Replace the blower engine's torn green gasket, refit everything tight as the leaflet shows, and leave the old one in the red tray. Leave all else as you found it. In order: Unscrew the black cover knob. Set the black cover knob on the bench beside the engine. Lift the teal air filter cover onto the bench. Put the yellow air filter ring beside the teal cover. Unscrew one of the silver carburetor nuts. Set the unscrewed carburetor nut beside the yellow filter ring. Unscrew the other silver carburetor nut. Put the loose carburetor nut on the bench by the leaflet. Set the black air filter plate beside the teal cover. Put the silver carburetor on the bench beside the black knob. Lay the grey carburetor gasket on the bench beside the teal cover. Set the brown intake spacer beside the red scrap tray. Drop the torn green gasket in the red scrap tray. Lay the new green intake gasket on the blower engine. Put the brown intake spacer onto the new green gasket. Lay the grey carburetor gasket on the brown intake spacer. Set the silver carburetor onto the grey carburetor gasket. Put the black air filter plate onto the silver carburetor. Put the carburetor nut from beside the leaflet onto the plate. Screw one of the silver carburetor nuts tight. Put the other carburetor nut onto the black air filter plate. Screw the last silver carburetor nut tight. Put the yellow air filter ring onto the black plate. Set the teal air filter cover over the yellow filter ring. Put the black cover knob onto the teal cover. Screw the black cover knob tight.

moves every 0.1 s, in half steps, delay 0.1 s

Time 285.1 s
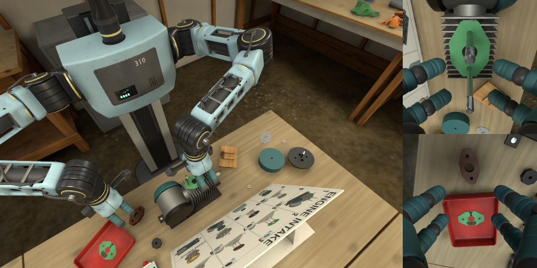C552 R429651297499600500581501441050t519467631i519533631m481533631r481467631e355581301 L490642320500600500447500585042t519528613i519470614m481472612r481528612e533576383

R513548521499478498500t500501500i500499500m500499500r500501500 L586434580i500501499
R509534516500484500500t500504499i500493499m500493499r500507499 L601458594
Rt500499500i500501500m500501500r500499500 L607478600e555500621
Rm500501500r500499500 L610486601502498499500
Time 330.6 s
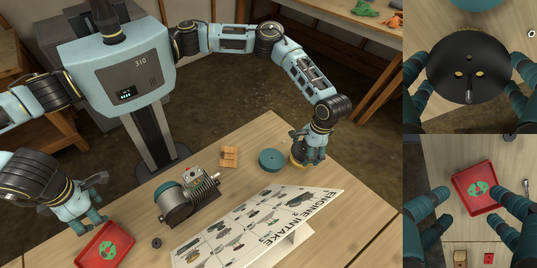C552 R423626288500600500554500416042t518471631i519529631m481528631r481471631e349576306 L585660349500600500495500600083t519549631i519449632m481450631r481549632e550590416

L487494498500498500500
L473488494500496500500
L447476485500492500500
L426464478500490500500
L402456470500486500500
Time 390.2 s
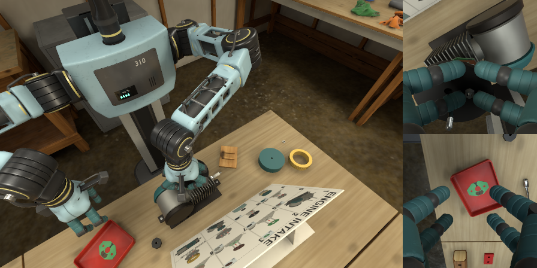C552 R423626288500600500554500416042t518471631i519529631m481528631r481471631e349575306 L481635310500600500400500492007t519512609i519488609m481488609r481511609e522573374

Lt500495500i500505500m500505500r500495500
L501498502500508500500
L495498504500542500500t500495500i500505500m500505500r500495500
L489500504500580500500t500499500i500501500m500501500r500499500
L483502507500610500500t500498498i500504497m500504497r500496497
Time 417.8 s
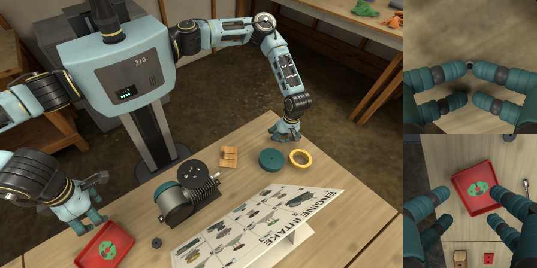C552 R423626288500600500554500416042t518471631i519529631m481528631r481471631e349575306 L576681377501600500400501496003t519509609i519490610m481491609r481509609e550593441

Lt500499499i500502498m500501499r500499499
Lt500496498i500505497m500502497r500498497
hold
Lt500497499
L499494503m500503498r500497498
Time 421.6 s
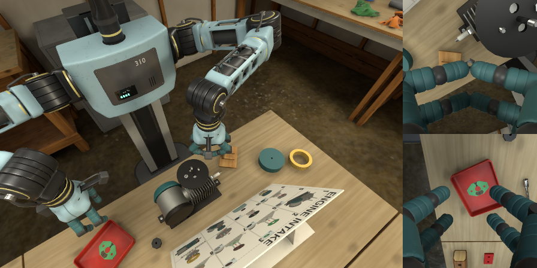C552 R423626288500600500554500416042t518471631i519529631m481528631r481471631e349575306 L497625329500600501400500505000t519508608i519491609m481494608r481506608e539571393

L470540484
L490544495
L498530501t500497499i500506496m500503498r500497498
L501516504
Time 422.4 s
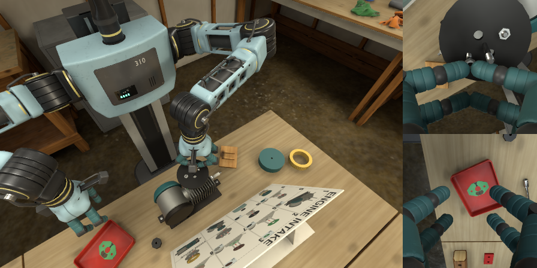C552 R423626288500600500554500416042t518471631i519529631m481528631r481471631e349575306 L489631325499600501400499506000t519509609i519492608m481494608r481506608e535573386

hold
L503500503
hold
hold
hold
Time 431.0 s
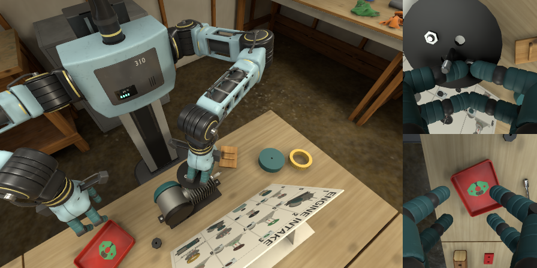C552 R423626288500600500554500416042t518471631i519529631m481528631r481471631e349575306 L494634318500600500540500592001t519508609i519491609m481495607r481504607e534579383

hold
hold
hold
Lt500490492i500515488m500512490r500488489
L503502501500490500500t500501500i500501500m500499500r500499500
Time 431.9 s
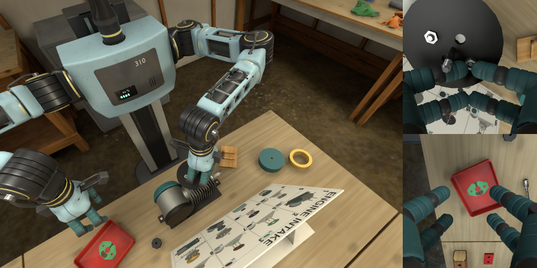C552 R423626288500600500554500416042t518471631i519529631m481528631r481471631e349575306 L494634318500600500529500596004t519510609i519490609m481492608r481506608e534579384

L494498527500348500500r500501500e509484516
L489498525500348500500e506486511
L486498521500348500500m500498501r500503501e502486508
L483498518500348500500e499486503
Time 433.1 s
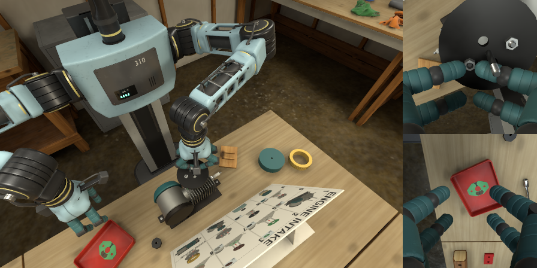C552 R423626288500600500554500416042t518471631i519529631m481528631r481471631e349575306 L489634325500600500400500492007t519512609i519489609m481489609r481511609e535574386

Lt500495500i500505500m500505500r500495500
Lt500495500
L505500503500526500500t500495500i500505500
L513500502500572500500t500499500i500501500m500501500r500499500
L518502498500616500500t500497497i500505496m500503497r500497497e505512503
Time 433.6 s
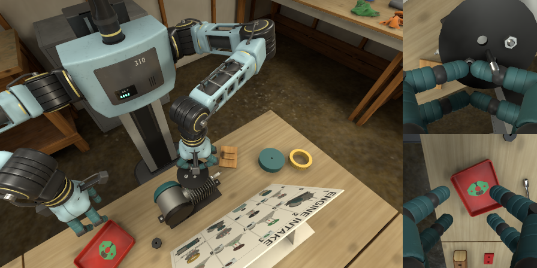C552 R423626288500600500554500416042t518471631i519529631m481528631r481471631e349575306 L489634325500600500400500498001t519508610i519491610m481493609r481507609e535573386

L523502495500642500500t500496496i500507495m500505496r500495496
L522502489500650500500t500495497m500506496r500494496
L519500486500652500500t500495497
L515500482500652500500i500508495r500494497e497518490
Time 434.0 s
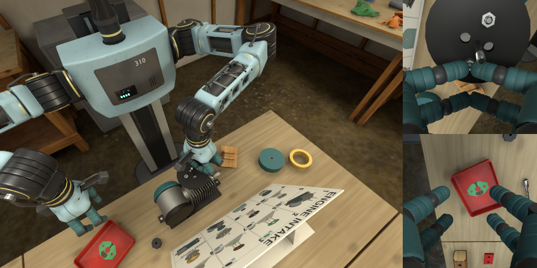C552 R423626288500600500554500416042t518471631i519529631m481528631r481471631e349575306 L493634323500600500427500568000t519508609i519492609m481494608r481506608e536576386

L510502480500654500500t500494496i500509494m500506496r500494496e491512484
L505502477500654500500e488508483
L499502477500652500500t500493495i500510493m500507495r500493495
L496500482500626500500m500508494r500492494
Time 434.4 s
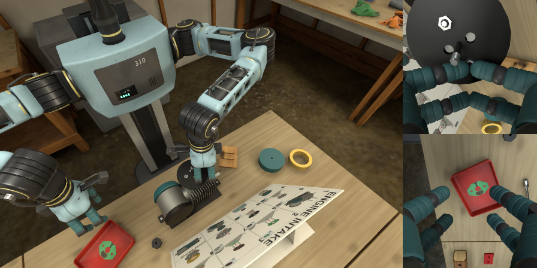C552 R423626288500600500554500416042t518471631i519529631m481528631r481471631e349575306 L494634320500600500505500600000t519508609i519492609m481494608r481506608e535578385

L497500490500580500500i500511492
L499500496500538500500t500492494i500512491m500509493r500492493
hold
Li500513490m500510492r500491492
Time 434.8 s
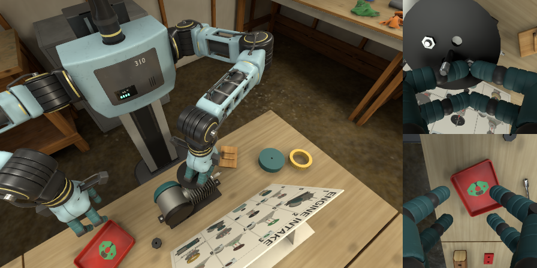C552 R423626288500600500554500416042t518471631i519529631m481528631r481471631e349575306 L494634318500600501548499588000t519508609i519492609m481495608r481505608e534580383

Lt500491493r500490492
Lt500493495i500510492m500508494r500492494
Lt500498498i500504497m500503498r500497498
L501500504498490501500t500501500i500499500m500499500r500501500
L503500510498450501500t500504500i500496500m500497500r500503500
L505500517499404498500m500497499r500503499e508492512
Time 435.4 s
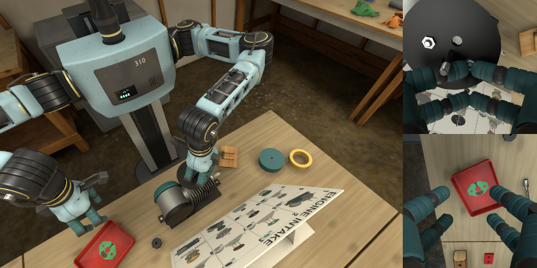C552 R423626288500600500554500416042t518471631i519529631m481528631r481471631e349575306 L494634318500600500546500589001t519508609i519492609m481493608r481507608e534580383

L503500524499370498500i500497500m500498499r500502499e509486514
L500500527500354500500i500499500m500497500r500503500e509484516
L494498527500350500500r500502501e506486511
L489498525500348500500m500498501r500502501e506488511
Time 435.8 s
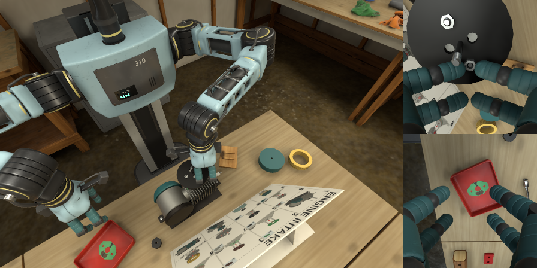C552 R423626288500600500554500416042t518471631i519529631m481528631r481471631e349575306 L494634321500600500478500598008t519512609i519488609m481490608r481510608e535578385

L486498521500348500500e502490506
L483498518500348500500m500499501r500501501e499486503
L479500513500346500500e492484496
L478500509500354500500e492486494
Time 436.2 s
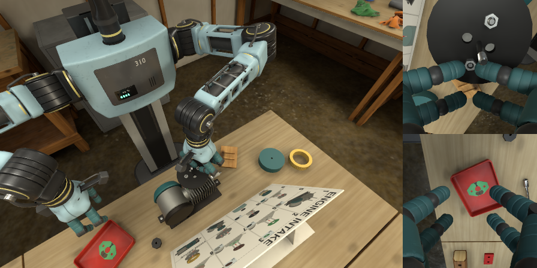C552 R423626288500600500554500416042t518471631i519529631m481528631r481471631e349575306 L492634324500600500412500547008t519512609i519488609m481489609r481511609e536576386

L485500505500394500500e492488494
L491498505
hold
hold
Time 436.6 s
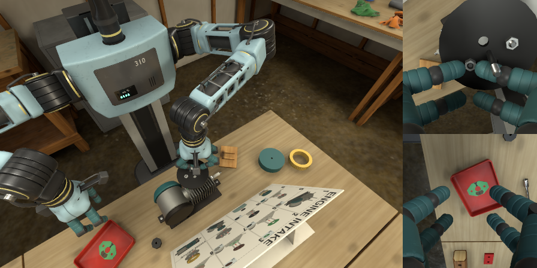C552 R423626288500600500554500416042t518471631i519529631m481528631r481471631e349575306 L489634325500600500400500493008t519512609i519488609m481489609r481511609e535573386

Lt500499500
L501500502500500500500
hold
Lt500495500i500505500m500505500r500495500
Lt500495500
L505498503500526500500t500495500i500505500m500505500r500495500
L513500500500572500500t500499500i500501500m500501500r500499500
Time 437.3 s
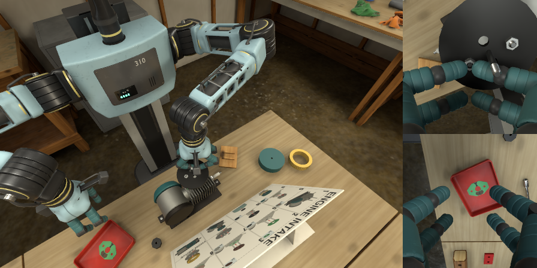C552 R423626288500600500554500416042t518471631i519529631m481528631r481471631e349575306 L489634325500600500400500492002t519509610i519491609m481492609r481508609e535573386

L520502498500616500500t500497497i500505496m500504497r500496497
L523502495500642500500t500495496i500507495m500505496r500495496e507518502
L522502491500650500500m500506496r500494496e504516501
L519502486500652500500i500508495r500494496e501514497
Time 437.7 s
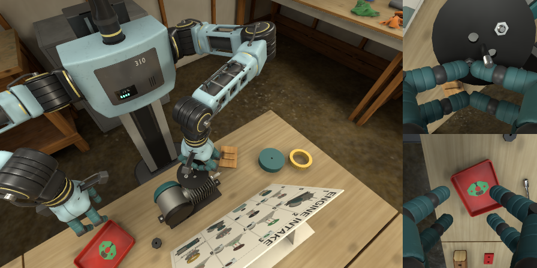C552 R423626288500600500554500416042t518471631i519529631m481528631r481471631e349575306 L491634324500600500409500542000t519508609i519491609m481494608r481506608e536575386

L515502482500652500500t500494496m500506496e498516492
L510502480500654500500e494516487
L505502477500654500500t500493495i500509493m500507495r500493495e491516484
L499502477500654500500e488514481
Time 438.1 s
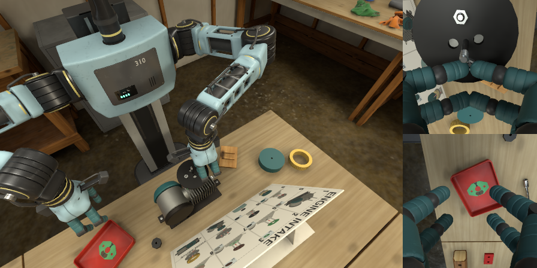C552 R423626288500600500554500416042t518471631i519529631m481528631r481471631e349575306 L494634321500600500472500596000t519508609i519491609m481494608r481506608e536578386

L498502482500628500500i500511493m500508494r500492494e488510483
L496502489500582500500
L499502496t500492494i500512491m500509493r500491493
hold
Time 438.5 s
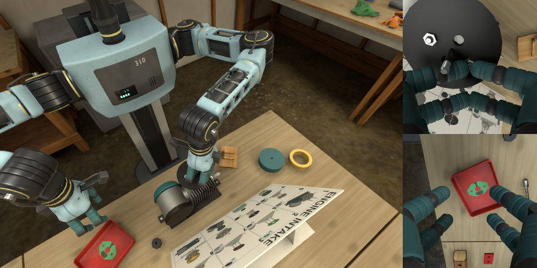C552 R423626288500600500554500416042t518471631i519529631m481528631r481471631e349575306 L494634318500600500544500590000t519508610i519492609m481494608r481505608e534579383

Lt500491493i500513490m500510492r500490492
hold
Lt500493495i500510493m500508494r500492494
Lt500497498i500504497m500503498r500497498
L501502504500490500500t500501500i500499500m500499500r500501500
L503502510500450500500t500504500i500496500m500497500r500503500
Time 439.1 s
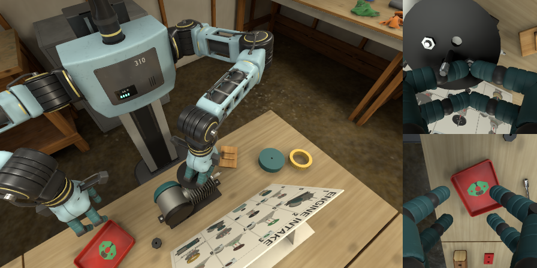C552 R423626288500600500554500416042t518471631i519529631m481528631r481471631e349575306 L494634318500600500549500587000t519508610i519492609m481494608r481505608e534579383

L505502517500404500500m500497499r500503499
L503500524499368498500e509488514
L500498527499354498500t500502500i500499500m500498500r500502500e509488514
L494498527500350500500r500501500e506484513
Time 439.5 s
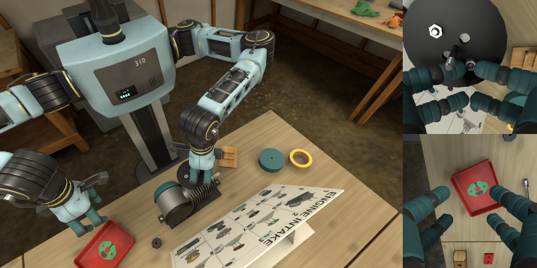C552 R423626288500600500554500416042t518471631i519529631m481528631r481471631e349575306 L494635319500600500509500600007t519512609i519488609m481491608r481508608e535579384

L489498525500348500500r500502501e506488511
L486500521500346500500t500499500m500498501e502486508
L483498518500346500500r500502501e496484499
L479498513500348500500e492482496
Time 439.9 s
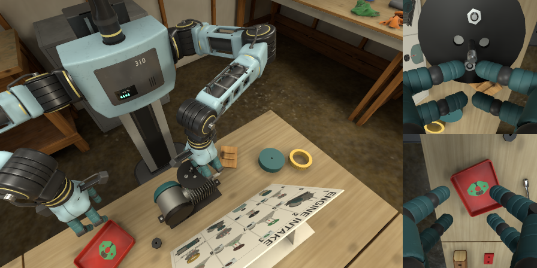C552 R423626288500600500554500416042t518471631i519529631m481528631r481471631e349575306 L493635323500600500431500572008t519512609i519488609m481490608r481510608e536576386

L478498509500356500500
L485498505500396500500
L491500505500442500500
hold
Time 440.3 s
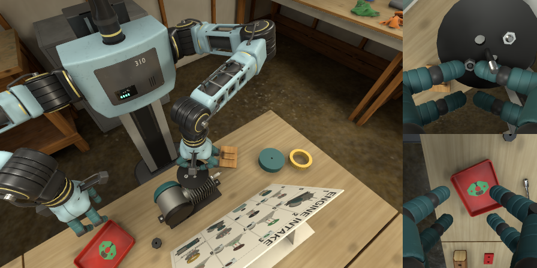C552 R423626288500600500554500416042t518471631i519529631m481528631r481471631e349575306 L490634324500600500400500501007t519511609i519488609m481489609r481511609e535574386

hold
hold
hold
Lt500495500i500505500m500505501r500495501
L503498501500508500500
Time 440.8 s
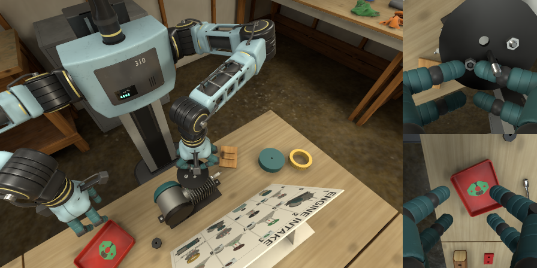C552 R423626288500600500554500416042t518471631i519529631m481528631r481471631e349575306 L489635325500600500400500492007t519511609i519488609m481489609r481511609e535574386

L509498501500548500500t500495500i500505500m500505500r500495500
L516500499501594502500t500497498i500504497m500504497r500496497
L522502497501630502500t500497497i500505496m500504496r500496496e508516504
L523502493501646502500t500495496i500507495m500505496r500495496e505514503
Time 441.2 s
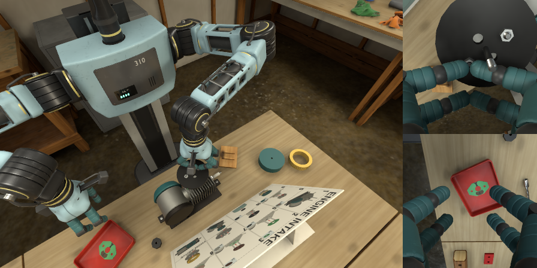C552 R423626288500600500554500416042t518471631i519529631m481528631r481471631e349575306 L490634324500600500402500522000t519508610i519491609m481493609r481507609e535575386

L521502487498652501500m500505497r500495497e501514497
L516502484498652501500i500508495m500506496r500494496e498514492
L513502481498654501500
L508502479500652500500t500494496m500507496r500493496
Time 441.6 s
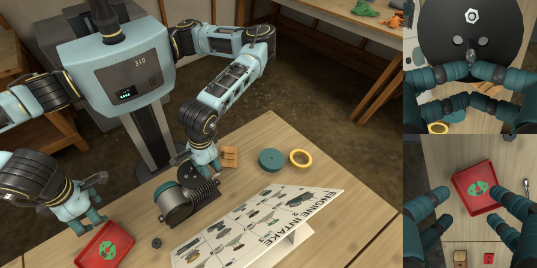C552 R423626288500600500554500416042t518471631i519529631m481528631r481471631e349575306 L494634322499600500452500588000t519508609i519492609m481494608r481506608e536577386

L502502479499652498500t500493496i500509494m500507495r500493495
L498502480499644498500e485508480
L498502486498606501500t500492495i500511493m500508494r500492494e489504485
L498502492e493500492
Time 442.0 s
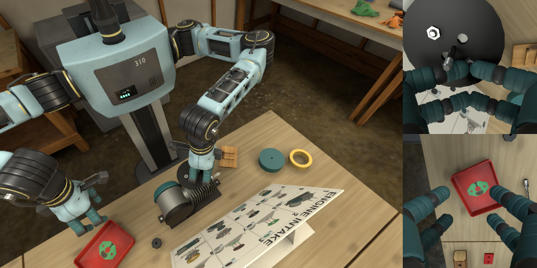C552 R423626288500600500554500416042t518471631i519529631m481528631r481471631e349575306 L494634318500600500533500594000t519508610i519491609m481495608r481506608e535579384

L499502498500522500500t500492494i500512491m500509493r500491493e496502495
hold
Lt500491493i500513490m500510492r500490492
hold
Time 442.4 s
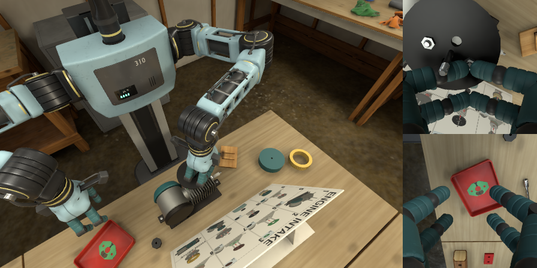C552 R423626288500600500554500416042t518471631i519529631m481528631r481471631e349575306 L494634318499600500549500587000t519508610i519491609m481495608r481505608e534579383

Lt500495497i500507495m500506496r500494496
Lt500501500i500499500m500499500r500501500
L502502506499472498500t500502500i500498500m500498500r500502500
L504502513499426498500t500504500i500496500m500496500r500504500
L505500522500384500500
L502500527500358500500i500498500e512490517
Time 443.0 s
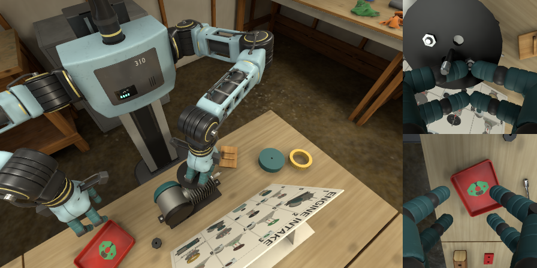C552 R423626288500600500554500416042t518471631i519529631m481528631r481471631e349575306 L494635318500600500537500593003t519509609i519490609m481492609r481508609e534579383

L496498527500350500500t500502500e509486516
L491498526500348500500t500501500m500499500r500501500e506484513
L486498523500348500500m500498500r500502500e502486508
L483500520500348500500t500499500e499484504
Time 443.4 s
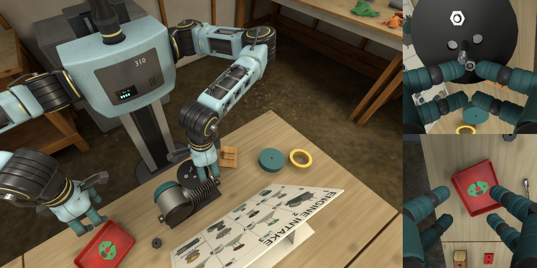C552 R423626288500600500554500416042t518471631i519529631m481528631r481471631e349575306 L494635322500600500458500591008t519512609i519488609m481490609r481510609e536577386

L481498514500346500500
L478500511500346500500
L482498508500372500500
L487498506500420500500
